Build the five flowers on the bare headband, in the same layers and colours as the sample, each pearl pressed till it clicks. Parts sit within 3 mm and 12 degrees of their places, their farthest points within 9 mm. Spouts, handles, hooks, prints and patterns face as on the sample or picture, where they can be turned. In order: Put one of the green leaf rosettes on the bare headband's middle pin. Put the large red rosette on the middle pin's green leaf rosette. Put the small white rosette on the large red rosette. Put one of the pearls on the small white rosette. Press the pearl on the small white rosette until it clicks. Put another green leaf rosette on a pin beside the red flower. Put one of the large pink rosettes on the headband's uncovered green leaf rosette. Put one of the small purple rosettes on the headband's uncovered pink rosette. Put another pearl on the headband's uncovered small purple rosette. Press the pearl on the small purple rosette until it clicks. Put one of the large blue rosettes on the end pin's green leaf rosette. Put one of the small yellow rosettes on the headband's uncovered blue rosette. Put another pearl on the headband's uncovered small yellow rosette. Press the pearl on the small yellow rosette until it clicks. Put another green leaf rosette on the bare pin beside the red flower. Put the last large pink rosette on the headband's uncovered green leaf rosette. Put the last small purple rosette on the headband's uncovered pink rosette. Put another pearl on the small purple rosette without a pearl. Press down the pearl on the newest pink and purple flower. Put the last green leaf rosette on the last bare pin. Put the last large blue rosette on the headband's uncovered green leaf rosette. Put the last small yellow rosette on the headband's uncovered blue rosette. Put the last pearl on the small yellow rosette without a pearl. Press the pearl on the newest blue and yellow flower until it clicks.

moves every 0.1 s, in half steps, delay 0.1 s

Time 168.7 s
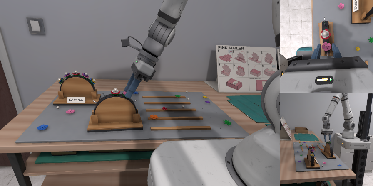C524 R490558375456589491484502599038e542428335

hold
hold
R506486501500500500495
R512470503501500498500
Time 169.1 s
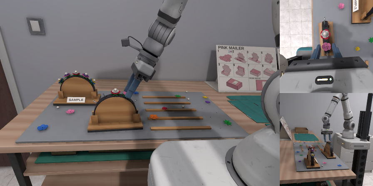C524 R490558375456589491484502599038e542428335

R507448510502498496500
R496430518502498496500
R483418528502498495500
R473412536501498492500
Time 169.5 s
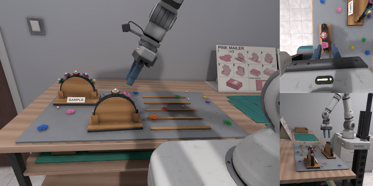C524 R491545378458590492483501599033e547425328

R466410542501498492500
R464414547501496492500
R459420552501496492500
R452428558501498492500
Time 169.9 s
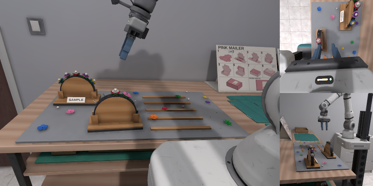C524 R483526387464593492480501598033e547423324

R445442565501498492500
R439456572503496493500
R435478576504496491500
R433500575502498490500
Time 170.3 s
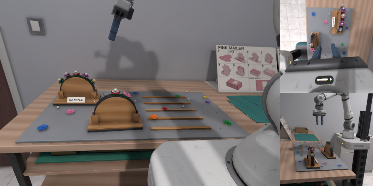C524 R471514402471595493478500598033e540427332

R434526574501498492500
R438546571503496493500
R445562563504496491500
R450572557504498491500
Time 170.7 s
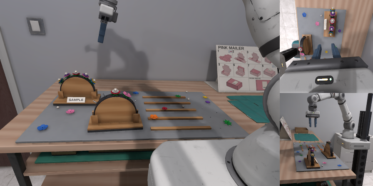C524 R457521418478597494476501597033e526440347

R456580550504498491500
R460584546504496491500
R462588540504496491500
R466592537503498493500
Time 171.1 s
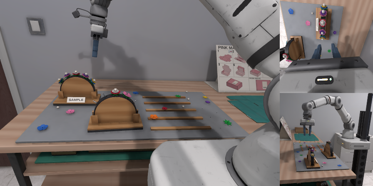C524 R448539429486599496473501596033e514457359

R471594535503498493500
R473596532503498493500
R474598528503496493500
R476598524503496493500
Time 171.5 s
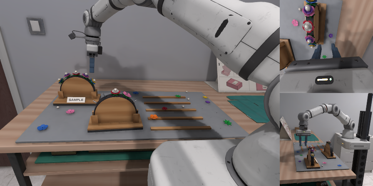C524 R441560436492600497472501596033e505476368

R482594520503498493500
R486584516503498493500
R491564509502498495500
R496544505502500495500
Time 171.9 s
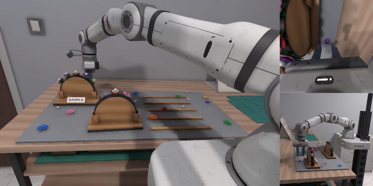C524 R438579440498600499470501595033e499498372

R499522502
hold
hold
hold
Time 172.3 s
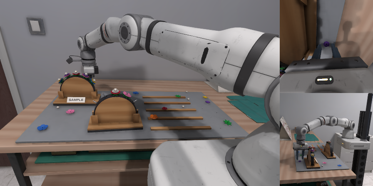C524 R437584441500600500470500595033e497505372

R500506500500502500500
R500514500500508500500
R500520500500510500500
R500520500500508500500
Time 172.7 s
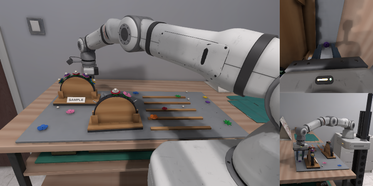C524 R437586441500600500473500596033e497506372

R500516500500506500500
R500512500
hold
hold
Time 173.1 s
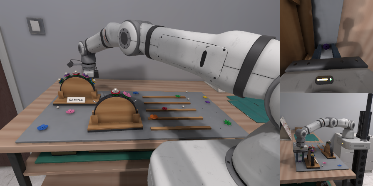C524 R437589441500600500477500597033e497509373

hold
hold
R500500500500500500489
hold
hold
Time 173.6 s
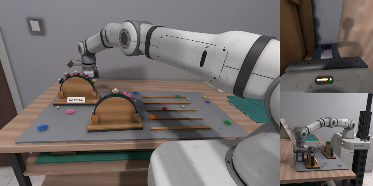C524 R437589441500600500477500597027e497509373

hold
hold
R501500498
hold
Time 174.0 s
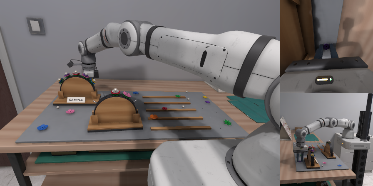C524 R437589441500600500477500597023e497509373

hold
hold
hold
R500486500
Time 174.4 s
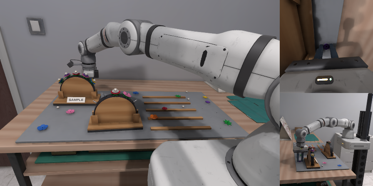C524 R437589441500600500477500597023e497509373

R500466500499500502500
R503438497500500504500
R510418493500500504500
R514402489499500506500
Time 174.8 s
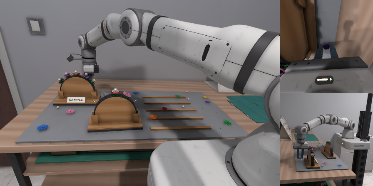C524 R438579440498600500477500597023e498502372

R517398486498502505500
R520394485498502505500
R523396482498502505500
R525396478499500508500
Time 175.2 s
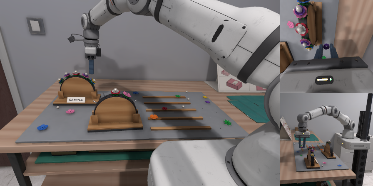C524 R442557437494600499478500597023e503481369

R527398475499500508500
R530400472499502508500
R533402471497502507500
R539404467497502507500
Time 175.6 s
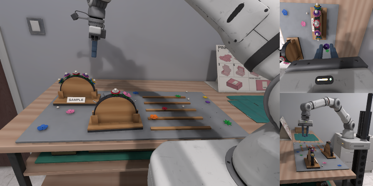C524 R448535432487599498479499598023e511462362

R541408463499502508500
R546412457499500508500
R550418452497500507500
R557428447497502507500
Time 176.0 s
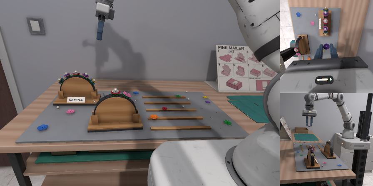C524 R457515423481598497479499598023e522446353

R561440437499502508500
R567458429499502508500
R571480424496502509500
R571508424497500507500
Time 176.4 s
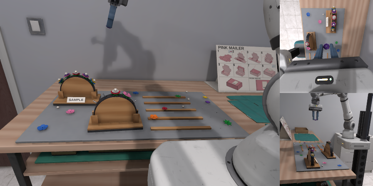C524 R471504409475597496481499598023e536431338

R568528427499500508500
R562548431497502507500
R555562435497502507500
R549574441497500507500
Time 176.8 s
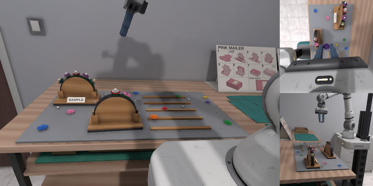C524 R485512393468595495482500598023e548423323

R542582444499500506500
R533588451499502506500
R526592457498502505500
R518592464498500505500
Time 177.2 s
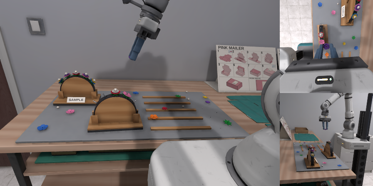C524 R494530382463593494483500599023e552421318

R509586471498500505500
R500566480498502504500
R496544489500502504500
R495524496
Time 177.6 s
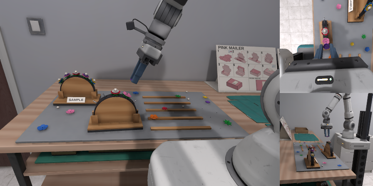C524 R495547376459591493484500599023e549423325

R496510498
hold
hold
hold
R494510499500500504500
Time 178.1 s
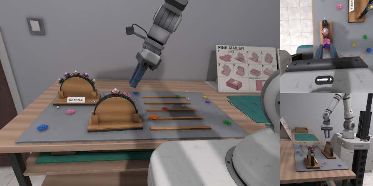C524 R495549376458591493484500599023e548424327

R490522498501500507500
R489524500501502507500
R489520500501502507500
R493514497
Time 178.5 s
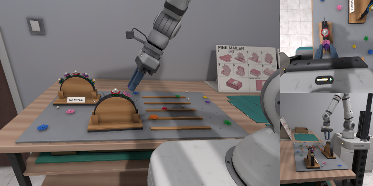C524 R493552375455589494485499599023e546425330

R496508498
R498506499
R498504499
R498502499
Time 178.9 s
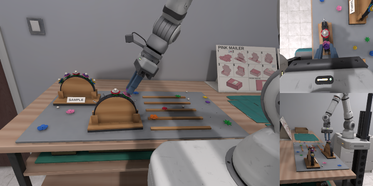C524 R492555375453588495485498599023e545426332

R498502499
hold
R497502501
R497502501
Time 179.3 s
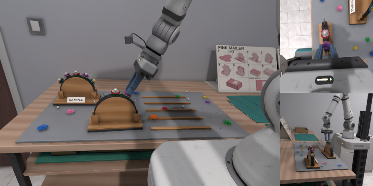C524 R492555375453588494485498599023e544427332

R498502499
R498502499
hold
hold
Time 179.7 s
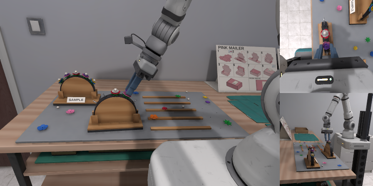C524 R491556375453588494485498599023e544427333

R498504499
R498506499
R496506500
R496506500
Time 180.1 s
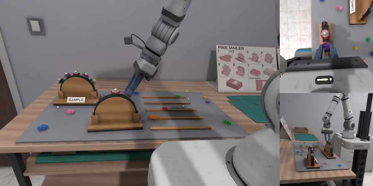C524 R491556375453588494485498599023e544427333

hold
hold
hold
hold
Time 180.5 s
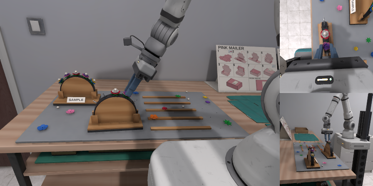C524 R491557375453588494485498599023e543427334

hold
R500500500500500500507
hold
hold
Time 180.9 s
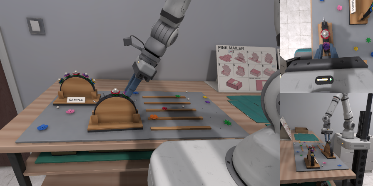C524 R491557375453588494485498599023e543427334

hold
hold
hold
hold
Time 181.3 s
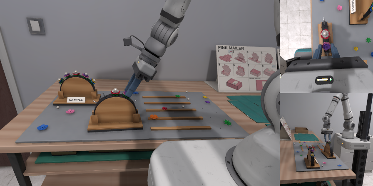C524 R491557375453588494485498599030e543427334

hold
hold
R508488501500500500488
R518478504501500498500
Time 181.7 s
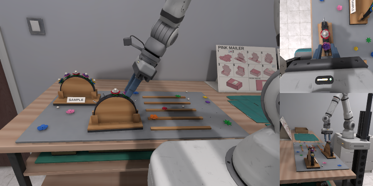C524 R491557375453588494485498599030e543427334

R539484515501500494500
R561502530500502489500
R576518545502502486500
R585528551500502485500
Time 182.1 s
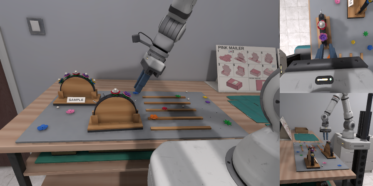C524 R501555380458591495486499599018e547426332

R586532552501502483500
R586536552502502481500
R585538551502502481500
R585540551502502481500
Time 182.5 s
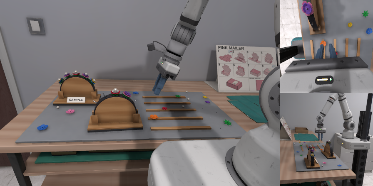C524 R520562391470595496487500599018e551429341

R586540552503502479500
R585542551503504479500
R582544552502504481500
R580546551502502481500
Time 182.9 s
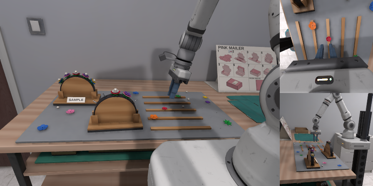C524 R538571402483599498489500599018e555434351

R575546547502502481500
R565542540503502484500
R546534529502502486500
R527526519501502487500
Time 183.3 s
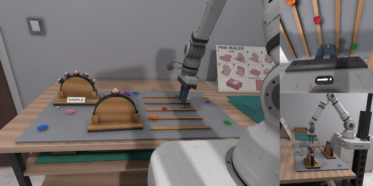C524 R553581411495600499490501600018e559442362

R510514507501500492500
hold
R500500500
hold
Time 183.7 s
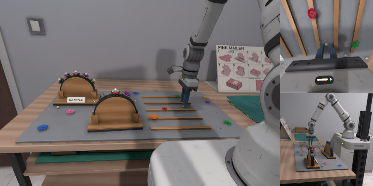C524 R556583413500600499490501600018e559445365

hold
R501504498
R501512498
R500518500
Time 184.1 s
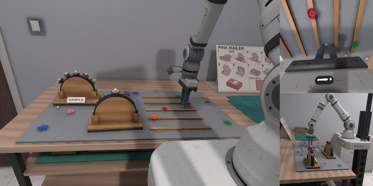C524 R556584413500600500490500600018e559445366

R500520500
R500516500
R500510500
R500504500
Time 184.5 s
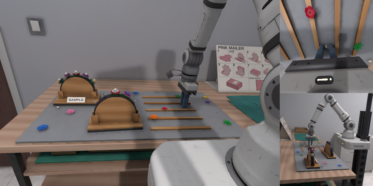C524 R556588413500600499490501600018e559447368

hold
hold
R500500500500500500492
hold
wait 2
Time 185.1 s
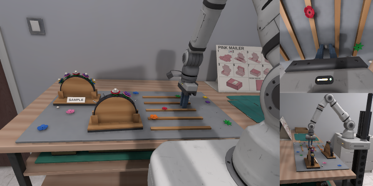C524 R556588413500600499490501600015e559448369

hold
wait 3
R501486498
R495470496499500502500
R476456485499500506500
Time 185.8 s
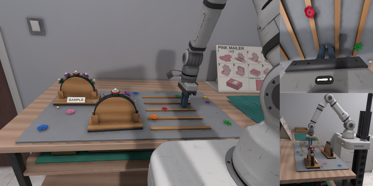C524 R556587413500600499490501600011e559447368

R456448471500498511500
R437444461499498513500
R428444455498498514500
R424446450497498516500
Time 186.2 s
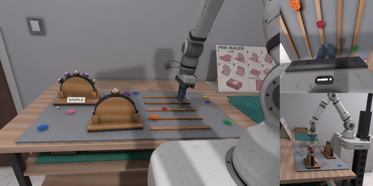C524 R547577408493600499490500599011e556439359

R422448450496498518500
R419448451496496518500
R419450451498496519500
R420452449498498519500
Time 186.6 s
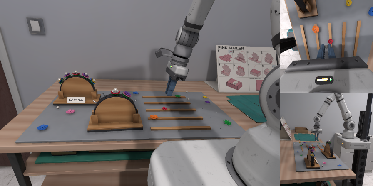C524 R530565397481598497488501599011e553431346

R419452451496498518500
R417454450496498518500
R417456450498498519500
R421462451496498518500
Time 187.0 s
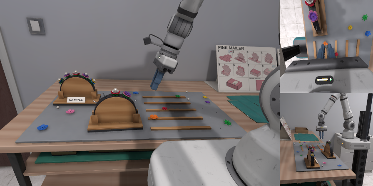C524 R512555386469595495486500599011e550426334

R429470457497498516500
R445482471498498514500
R464494482499498513500
R482502492
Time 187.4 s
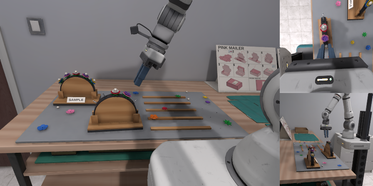C524 R497548377458590493485500599011e549424327

R493506497
hold
hold
hold
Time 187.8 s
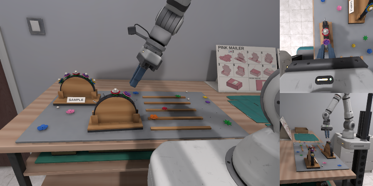C524 R495549375455589493484500599011e548424327

R496510500
R489520500
R487524499498500499500
R489520500
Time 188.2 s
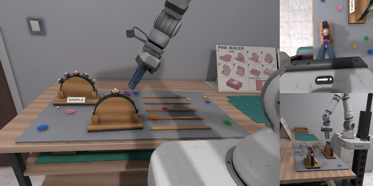C524 R493552375455589493484500599011e547425329

R494514499
R496508500
R496506498
hold
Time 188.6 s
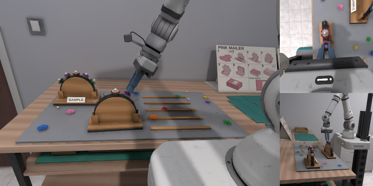C524 R492555375456589492484501599011e545426332

R498502499
R500502500
R500502500
R498502499
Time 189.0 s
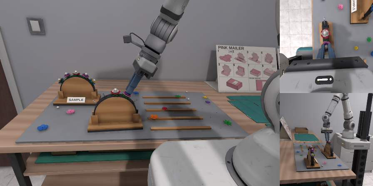C524 R492555375456589492484501599011e544427333

R498504499
R498504499
hold
hold
R498502499500500500505
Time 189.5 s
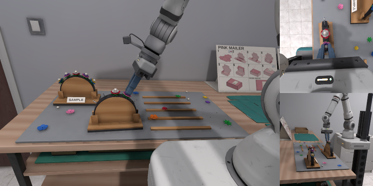C524 R491556375456589492484501599011e544427333

hold
hold
R499500502
hold
hold
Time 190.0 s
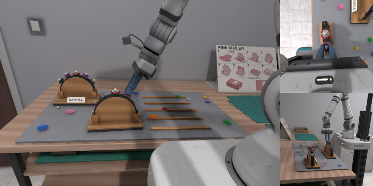C524 R491556375456589492484501599016e543427333

R503496499
R504490500
R506488501
R506488501
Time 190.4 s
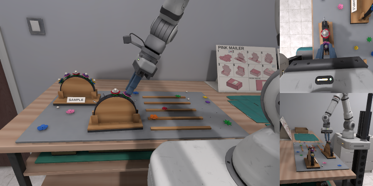C524 R492555375456589492484501599016e544427333

R504490500
hold
hold
hold
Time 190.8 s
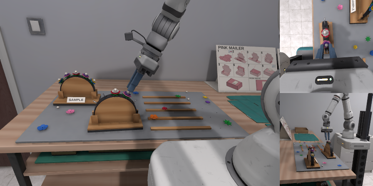C524 R493553375456589492484501599016e545426331

R501500498500500500484
R502500495
R501500494
hold
R500502500
